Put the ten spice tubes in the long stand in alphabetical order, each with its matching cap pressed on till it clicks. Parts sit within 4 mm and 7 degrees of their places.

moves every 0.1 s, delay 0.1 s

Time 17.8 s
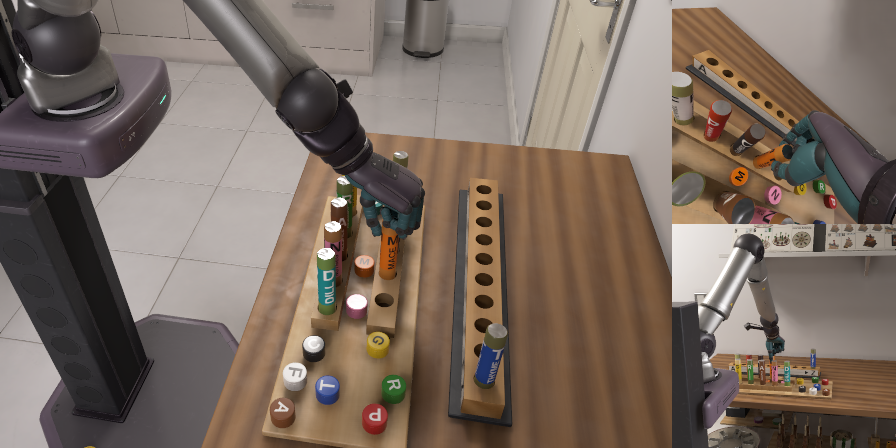C541 R520638408500600500599500484011t515527625i515563626m506544573r490540565l479539558e438517421

Rm500500497r500500497l501501498
R499496500t501512497m500500497l500500498
R499489500m500500497r500500497l500500498
R499479500m500500497r500500497l500500498
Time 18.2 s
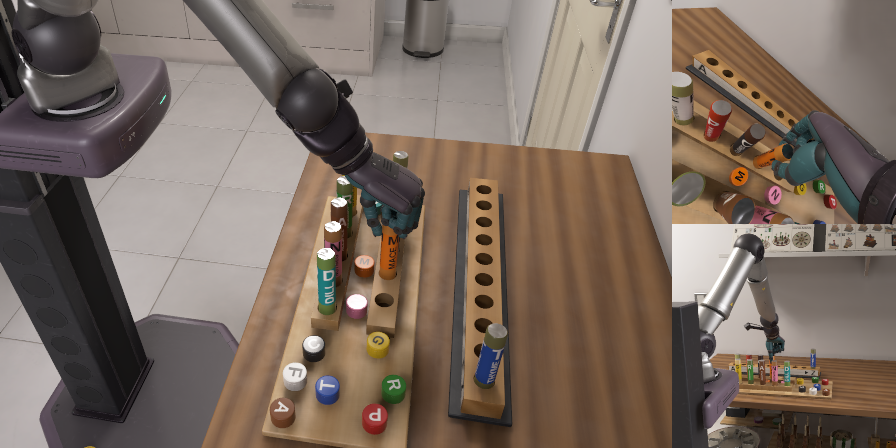C541 R520637408500600500599500484010t515528625i516563626m506544569r490540561l479540555e438517421

R499469500
R503463500m500500497r500501498l500501498
R511461498
R523466497500501500500
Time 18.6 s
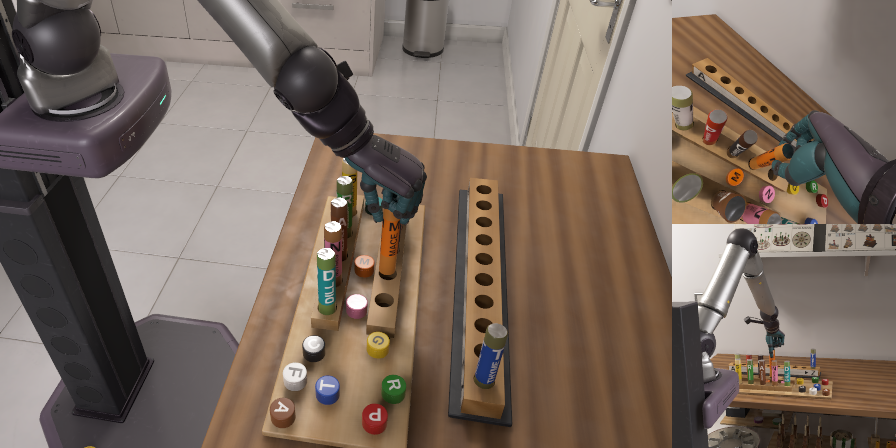C541 R521629408500600500599500484010t515528624i516563626m507544566r490540558l479540553e435513427

R537475495m500501498r499501498l500501499
R547487494500502500500e534514517
R554499493e542522511
R555507493t502511497r500502499
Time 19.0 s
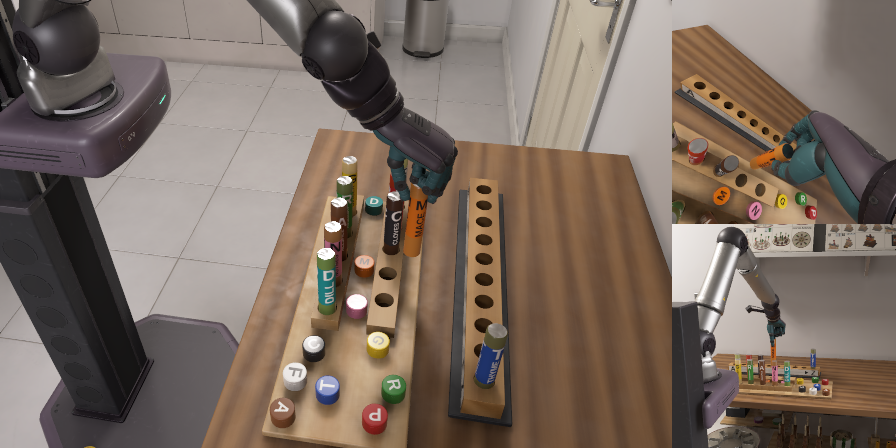C541 R531620406500600500599500483011t515528624i516563626m507545563r490541557l478541551e440513435

R554513493500501500500
R547515493
R537514495500502499500
R524511496
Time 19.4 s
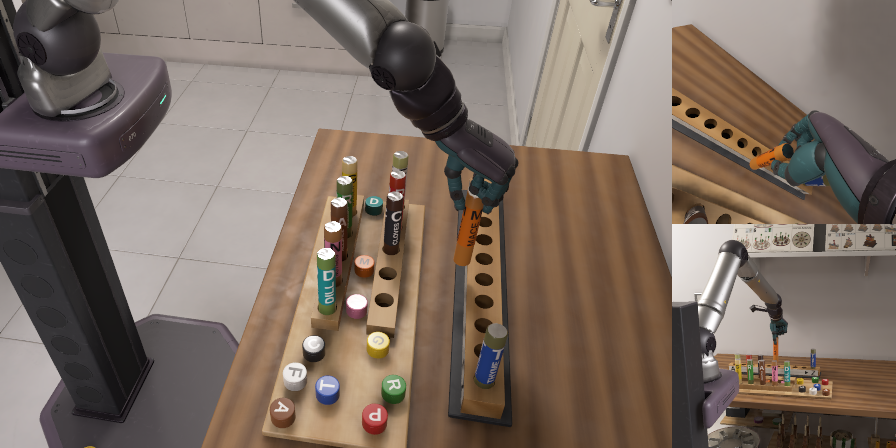C541 R550624404499600501598501482011t516528624i516563626m507545563r490543556l478541551e455523436

R512506498499501499500
hold
hold
hold
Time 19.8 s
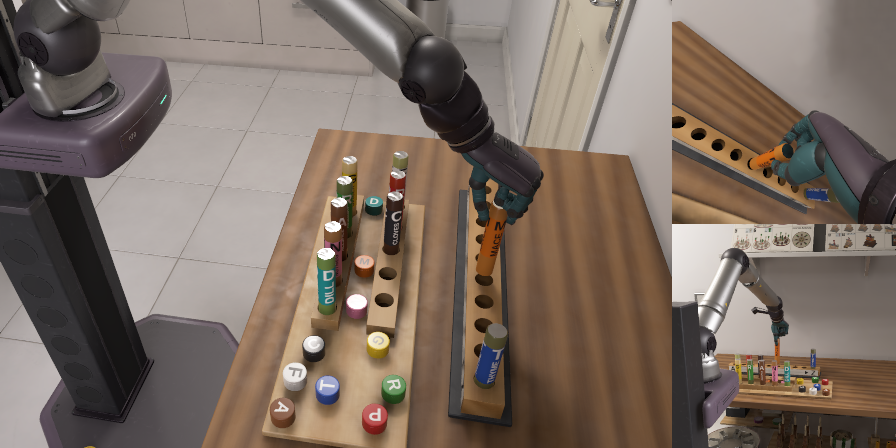C541 R556627403500600500598500481011t516528624i516563626m507545563r490543556l478541551e460528436

R499499499
R500500498
R500505498
R500511499
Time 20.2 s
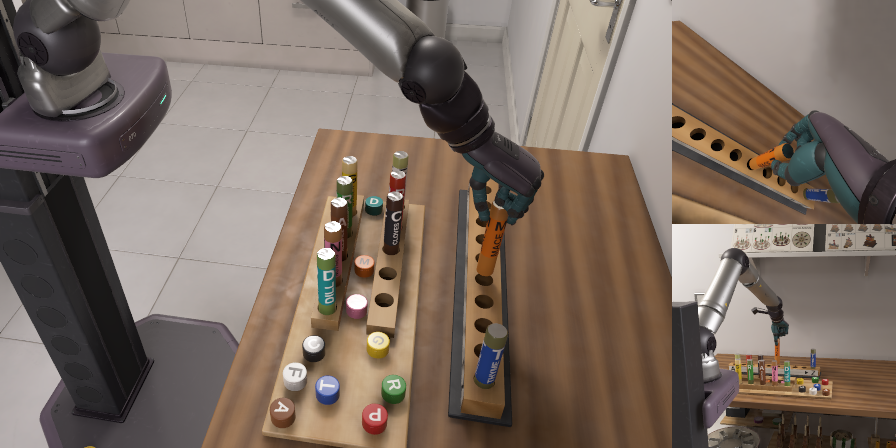C541 R556627403500600500598500481011t516528624i516563626m507545563r490543556l478541551e460528436

R500517500
R499521500
R499525500
R498525499
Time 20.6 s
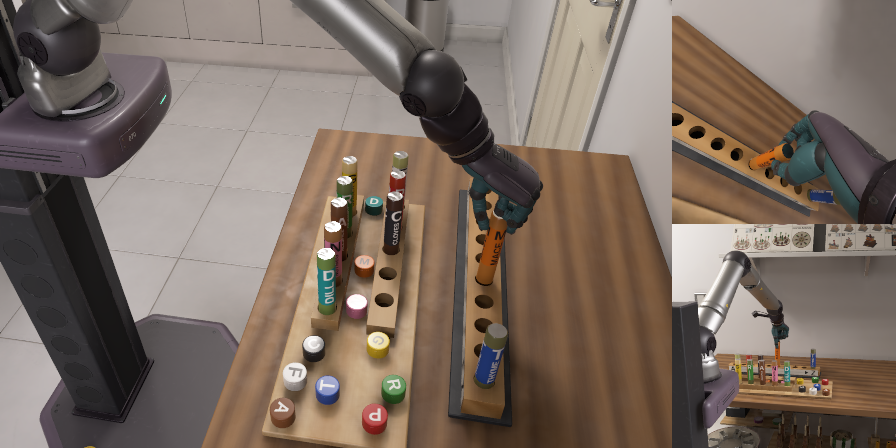C541 R557632403500600500598500481011t516528624i516563626m507545563r490543556l478541551e462530435

R499519500
hold
R499502500
hold
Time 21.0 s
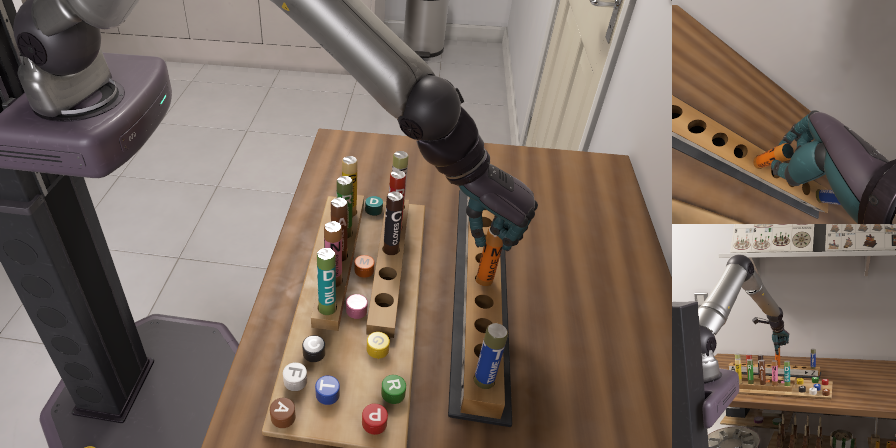C541 R557639403500600500598500481011t516528624i516563626m507545563r490543556l478541551e464534432

hold
R499499500t501508498i501491497
R499497500t500503499i500497499
R499496500t500499500i500501500
R499492500t500497500i500503500
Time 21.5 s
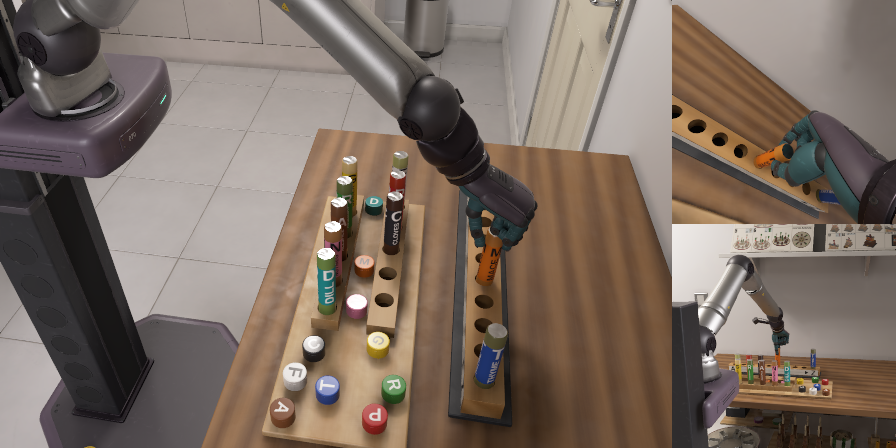C541 R557638402500600500598500481012t516527624i516564626m507545563r490543556l478541551e464534432

R499481500t500495500i500505500
R497469501t500487499i500515499m500499505r500498504l500500503
R488461506t500491500i500511500m500498507l500499503
R476461513500499500500t500495500m500499509r500498507l501498506
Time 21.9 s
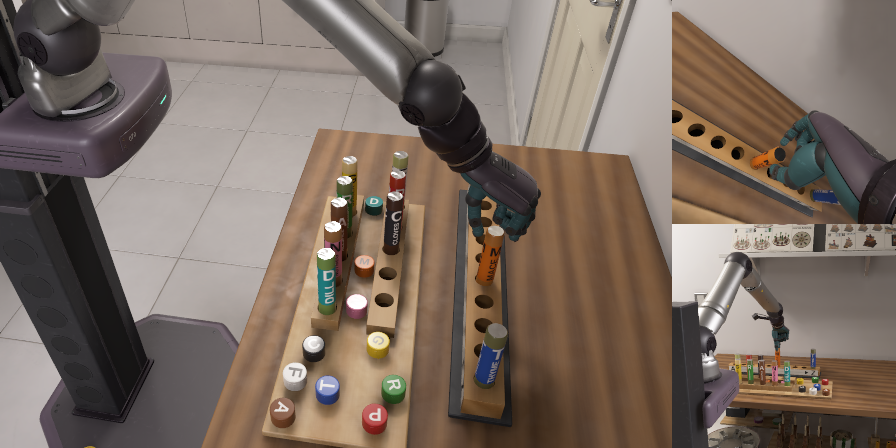C541 R556632403500600500598500481025t516519624i516574626m507544565r490542558l478541553e462531434

R466467518t499500500r500500504
R459473522500498500500i499499500m500501504r500500504l500500503
R456482523r500500502l500500502
R454489525r500500502l500500502
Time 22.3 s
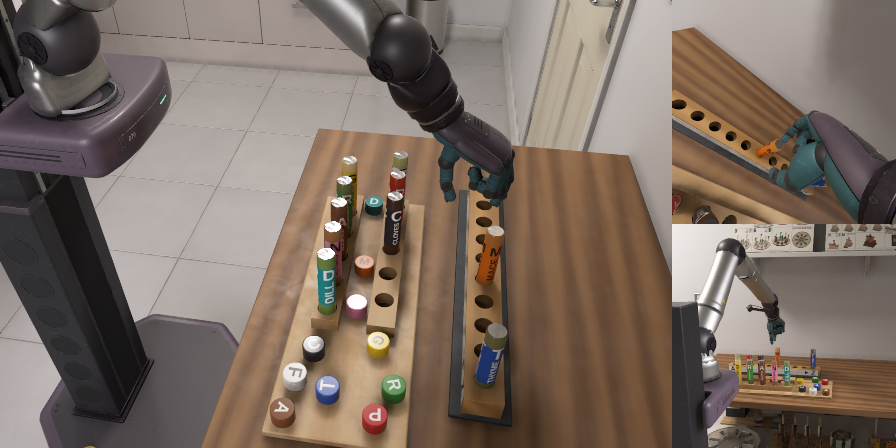C541 R546621409500600499598499482028t515517624i515577626m507544573r490541564l478540557e452520438

R450501527501499500500r500500502
R448512529501498500500
R454520525r500499501
R465522519m500500501
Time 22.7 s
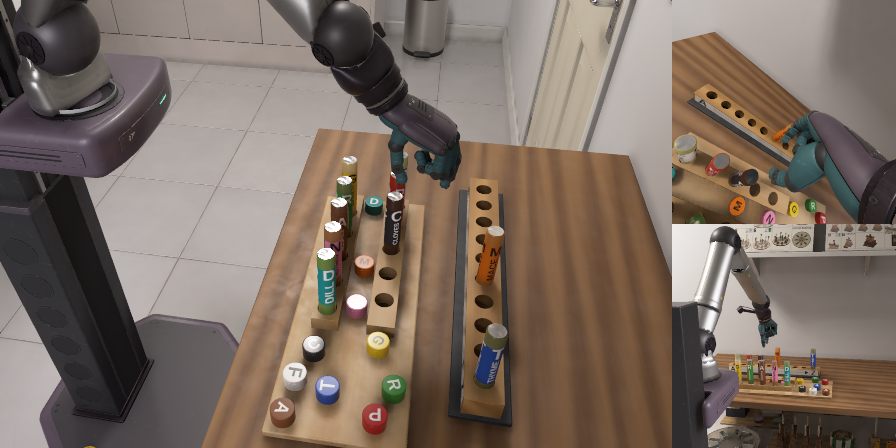C541 R529622418501600500599499483028t515517624i515576626m507544574r490541566l478539559e440511440

R480516511500499501500
R490509505
hold
hold
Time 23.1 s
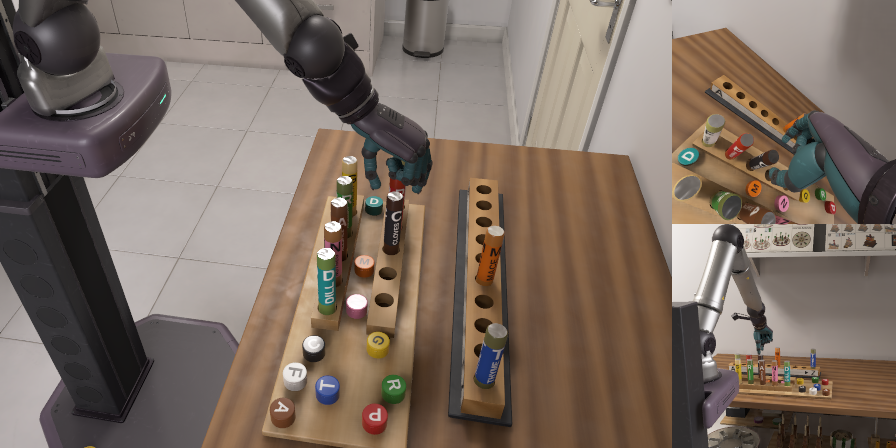C541 R523627421500600500599500484028t515517624i515576626m507544574r490540566l478539559e437510437

hold
R499512500t500505501i500494500
R499525500
R499531500t500505500i500493500
R499527500t500505500i500493500
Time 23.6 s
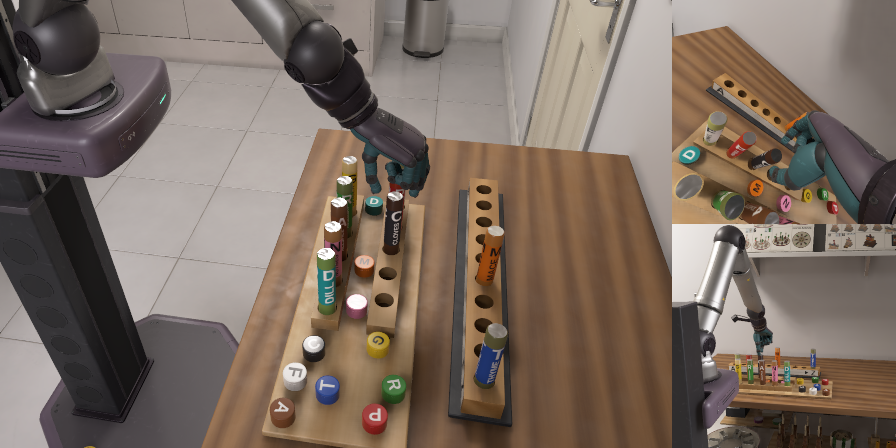C541 R522630421500600500599500485023t515520625i515572626m507544574r490540566l478539559e439512435

R499516500t500506500i500493500
Rt500505500i500493500
Rt500505500i501493500
Ri500497500
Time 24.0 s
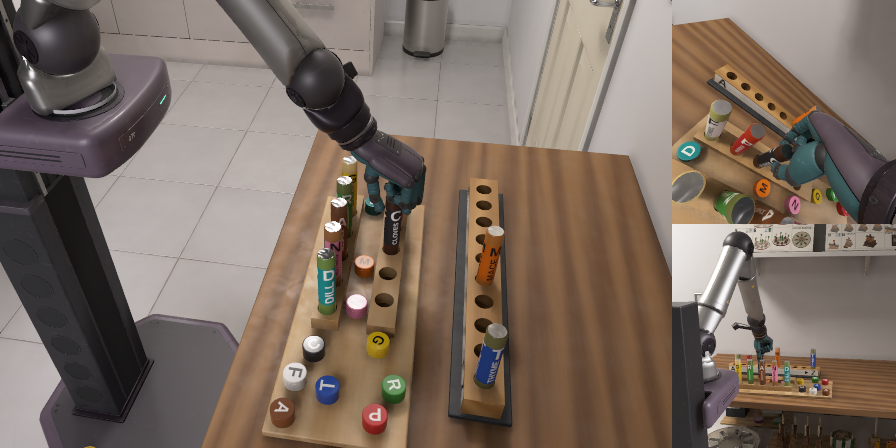C541 R522638421500600500599500485013t515526625i515565626m507544574r490540566l478539559e442515430

Rt500505498i501495498m500500499
Rt501510497i502491497m500500497r500500497l501500498
Ri502490497
Rt501510498i501490497m500500497r500500497l501500497
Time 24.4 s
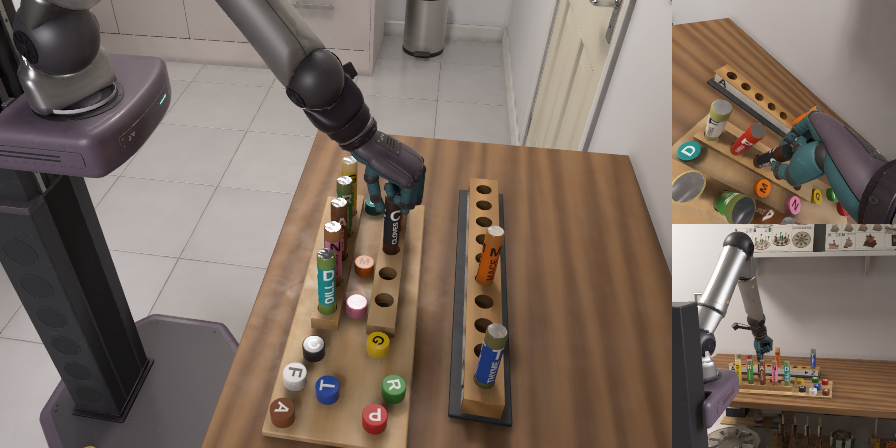C541 R522638421500600500599500485011t515527624i515563626m507544573r490540565l479539559e442516429

Rt501510498m500500497r500500497
Rm500500497r500500497l501500498
R499496500t501511497i502490497m500500497r500500497l500500498
R499489500i502489497m500500497r500500497l500500498
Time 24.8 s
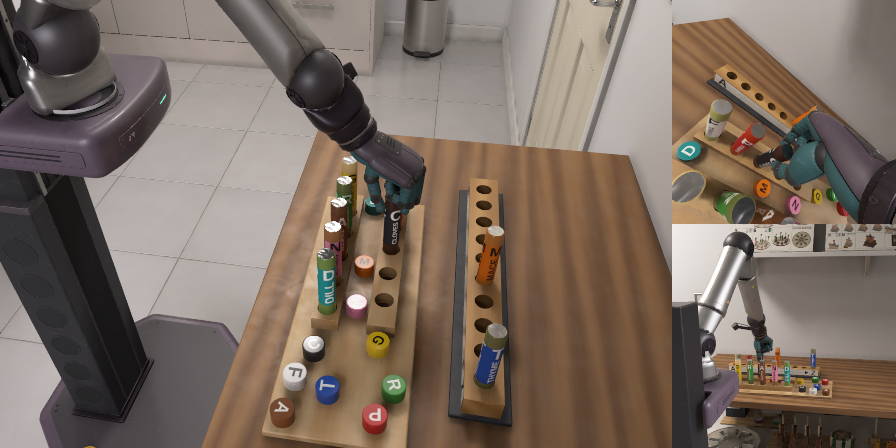C541 R522638421500600500599500485011t515528624i515563626m507544570r490540562l479539556e442516429

R499479500m500500497l500500498
R499469500m500500497r500501497l500501498
R503467502
R511470507m500500497l500501498
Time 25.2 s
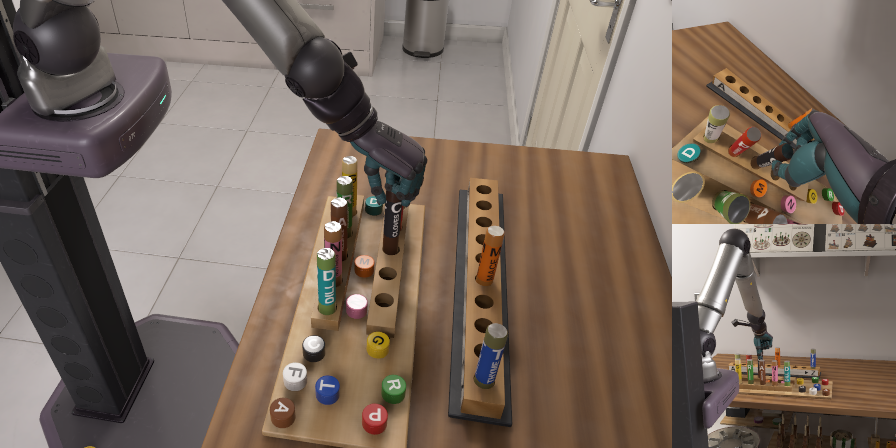C541 R522632421500600500599500485011t515528624i516563626m507544566r490540559l479540553e439513433

R523477514500501500500
R537480522t501510498m500501498r499501499l500501499
R546481528
R551482531500501500500e529513547
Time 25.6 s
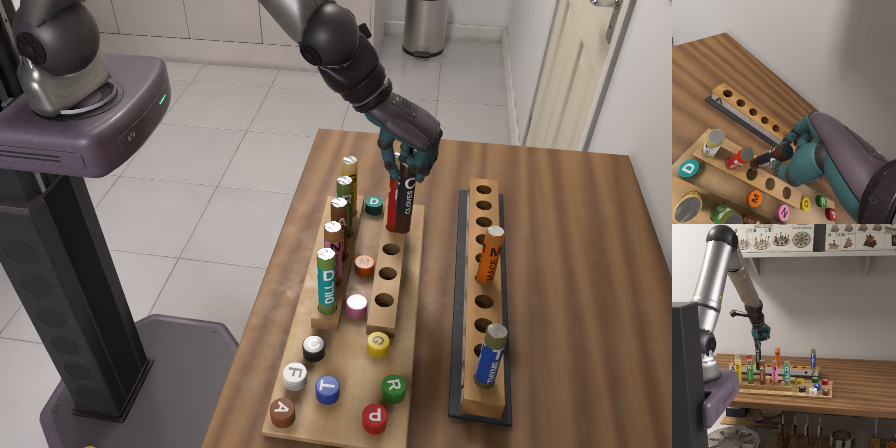C541 R529624425500600500599500484011t515528624i516563626m507545563r490541557l478541551e440510444

R551485531r500502499
R552489532500502499500
R550498532
R549510532
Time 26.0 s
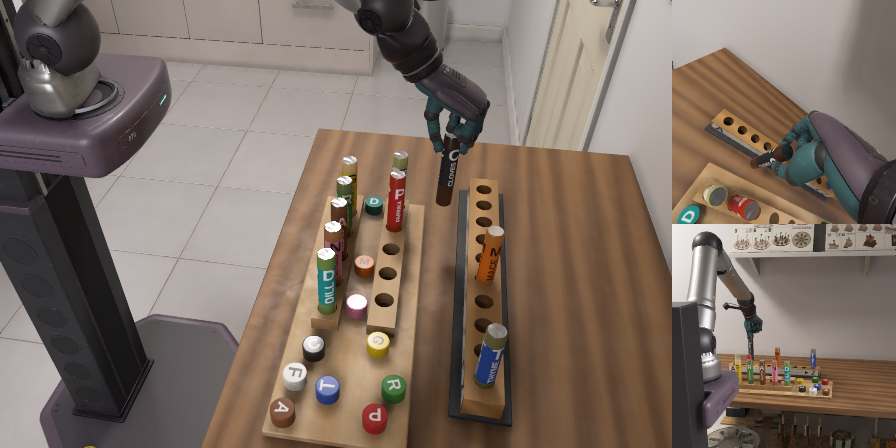C541 R546619436500600500598500483011t515527624i516562626m507545563r490543556l478541551e450515458

R542519528500501500500
R533523522
R520519514
R509511507
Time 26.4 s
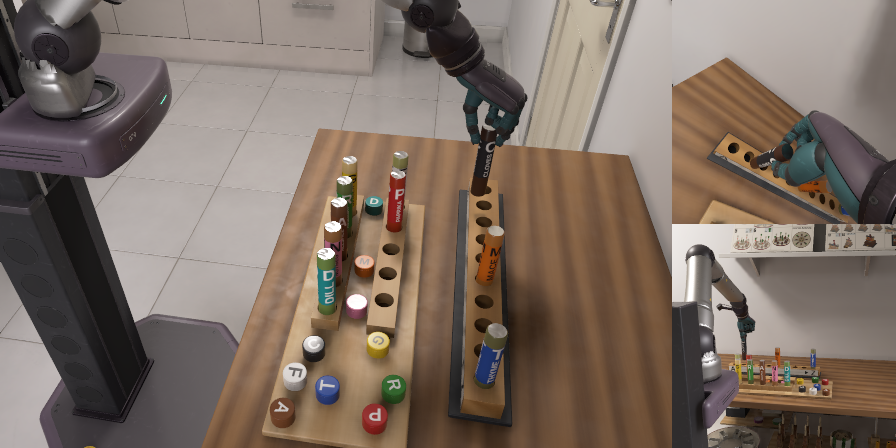C541 R562624446499600500598501481011t515527624i516562626m507545563r490543556l478541551e461526467

hold
hold
R499499499500500499500
hold
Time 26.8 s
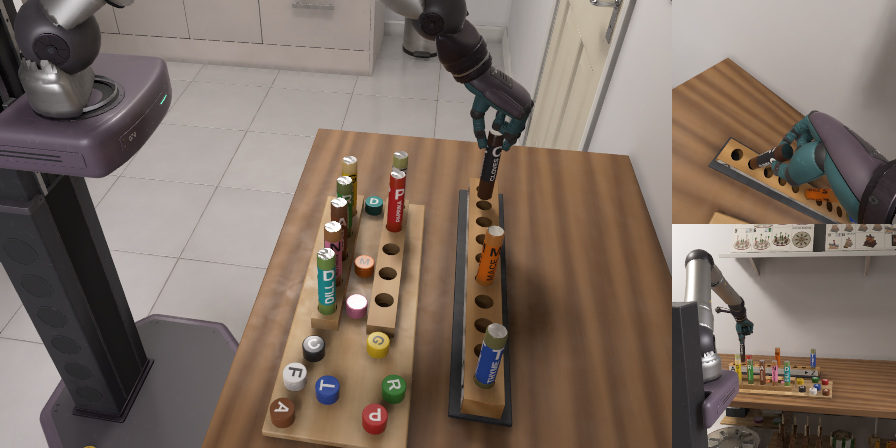C541 R564627448500600500598500481011t515527624i516562626m507545563r490543556l478541551e463528468

Rt502511497
R499500499
R499505498
R499511497
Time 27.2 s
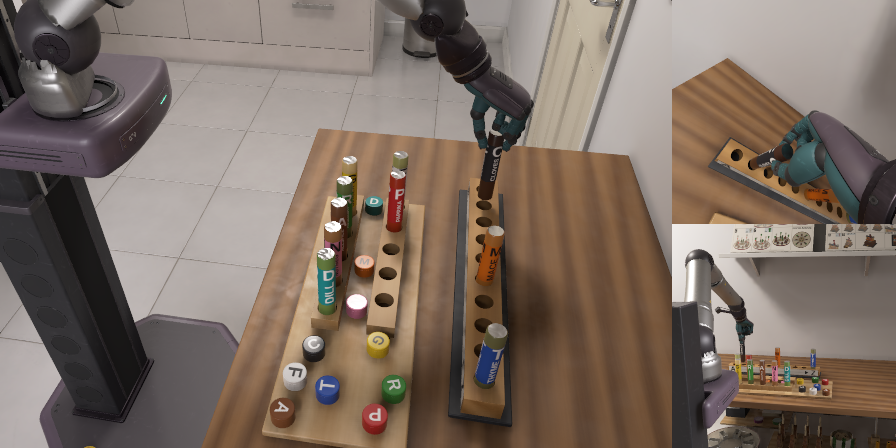C541 R564627448500600500598500481011t516528624i516563626m507545563r490543556l478541551e463528468

R499517497
R499521497
R499525499
R499525500
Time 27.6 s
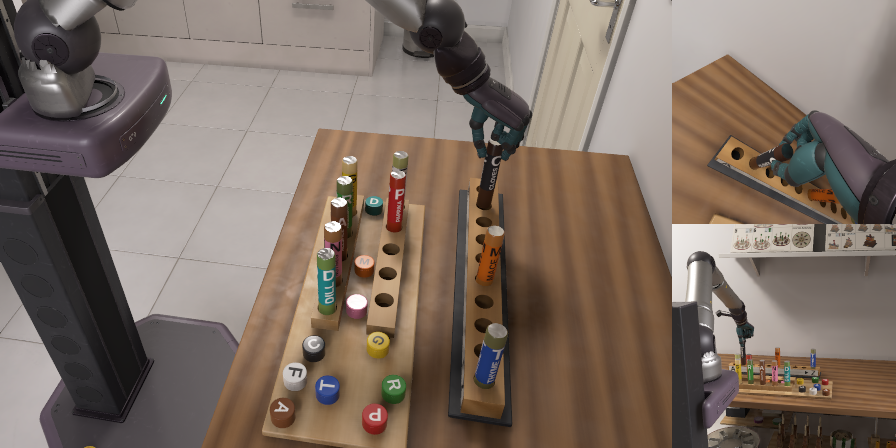C541 R564632447500600500598500481011t516528624i516563626m507545563r490543556l478541551e465530467

R499519500
hold
hold
hold
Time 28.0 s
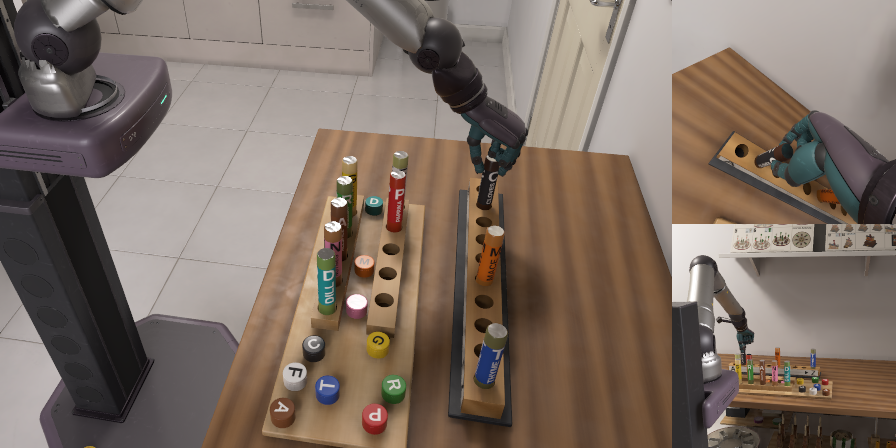C541 R565639447500600500598500481011t516528624i516563626m507545563r490543556l478541551e468534466

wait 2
R498498499t500505499i500495499
R498497499t500500501i500499500
R498496499t500498500i500502500
R499492499t500496500i500504500
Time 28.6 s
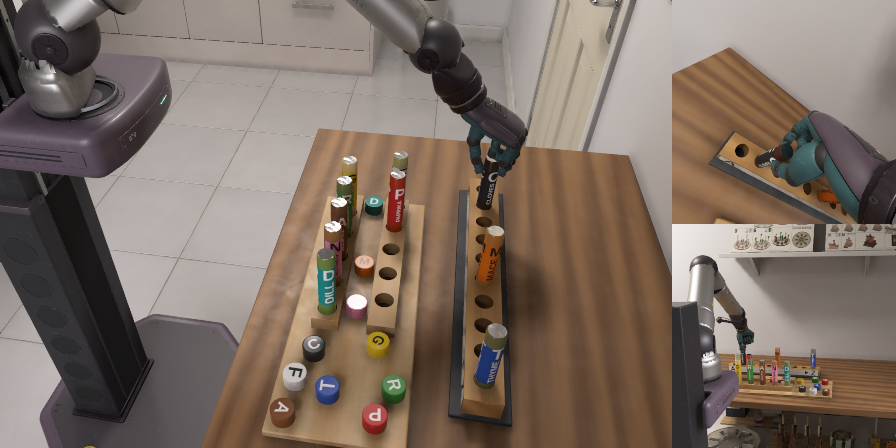C541 R564639447500600500598500481012t516527625i515563626m507545563r490543556l478541551e468533466

R499481499t500490499i500512499m500500502r500499502l500499501
R497469499t500489500i500513500m500498507r500497503l500499504
R488461496t500494500i500509500m500498507r500498506l500499503
R475461492m499499507r500499504l501499506
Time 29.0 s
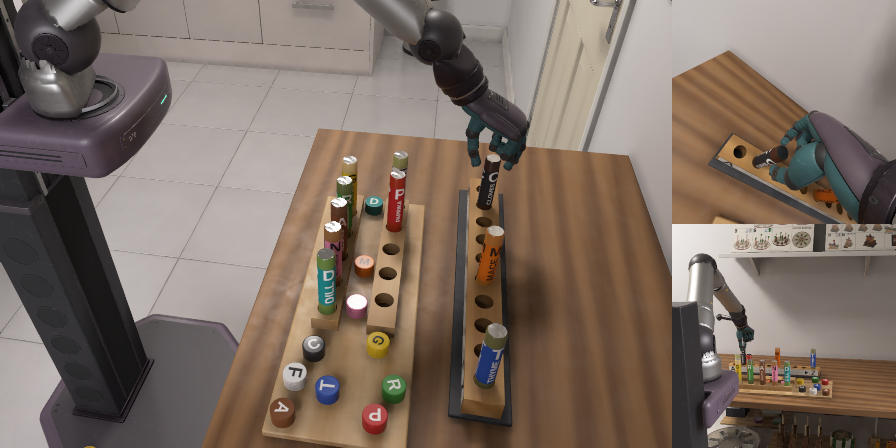C541 R564634447500600500598500481026t516518624i515574625m507545565r490542557l478541552e466531467

R461465488500499500500m499500505l501499504
R450471485r500500502l501499504
R443479483m500500502r500500502l500500502
R439489482500499501500r500500502
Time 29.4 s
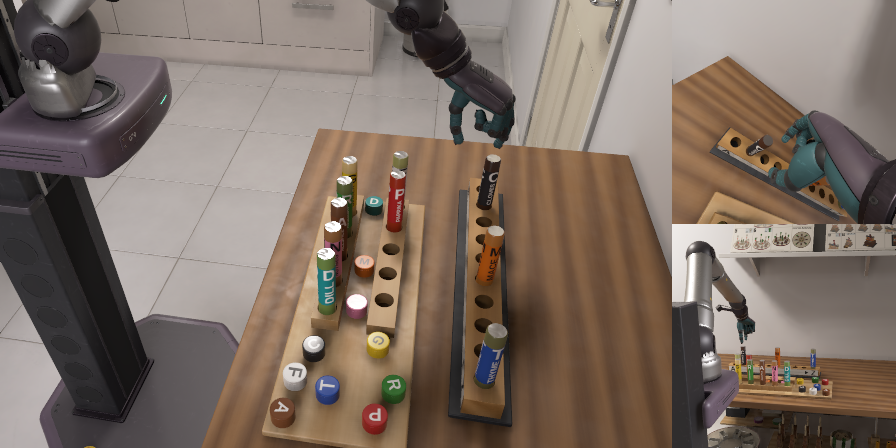C541 R554622444501600500598499482028t516517624i515577626m506543573r490541562l479539558e455520464

R438503482500498501500m500500501r500500502l500500501
R440514482r500500502
R450522485r500500502
R463522489500499500500
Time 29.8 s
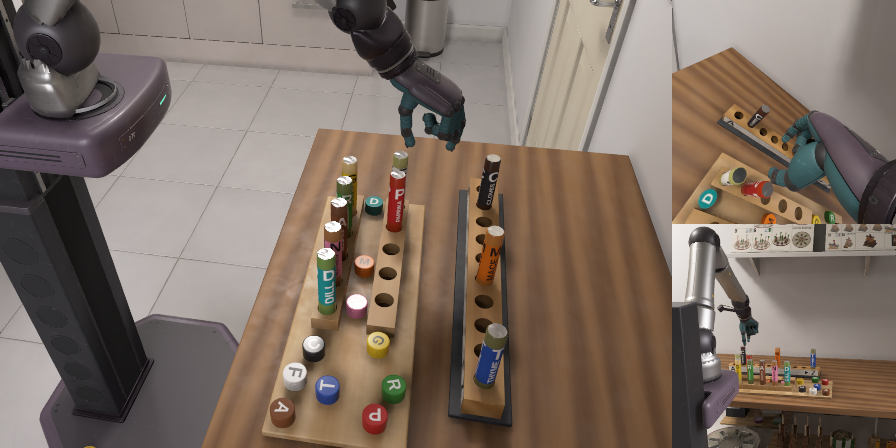C541 R534621438500600500599500483028t516517624i515577626m506543574r490540565l478539560e442510456

R479516494
R490508497
hold
hold
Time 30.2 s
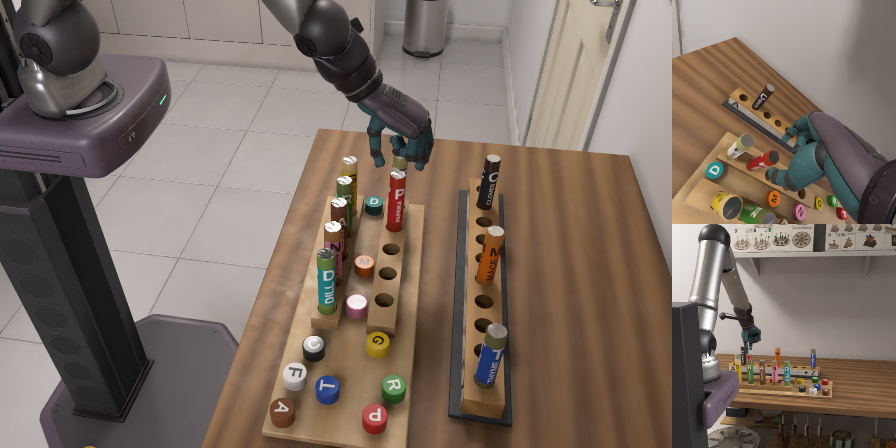C541 R525627435500600500599500484028t516517624i515577626m506543574r490540566l478539560e439509448

hold
R499512499t500505500i500494500
R499525499
R499531499t499505500i499494500
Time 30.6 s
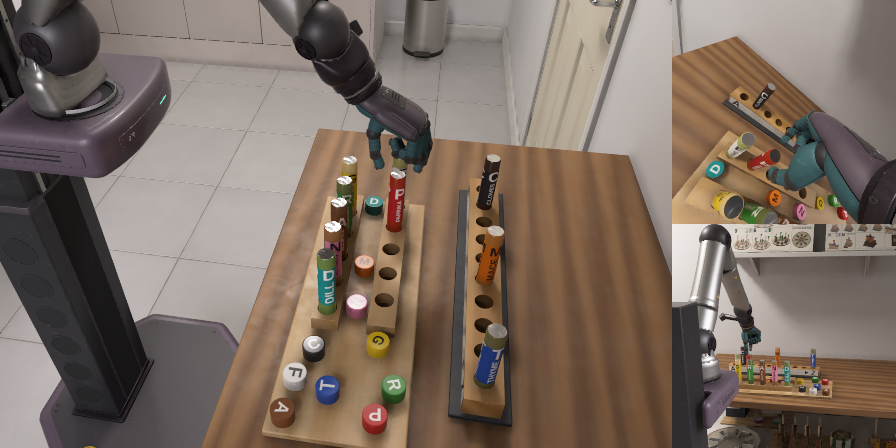C541 R525629435500600500599500484025t516519625i515574626m506543574r490540566l478539560e440510448

R499527500t499504500i499494500
R499516500t500504500i500493500
Rt500504500i501493500
Rt500505500i501493500
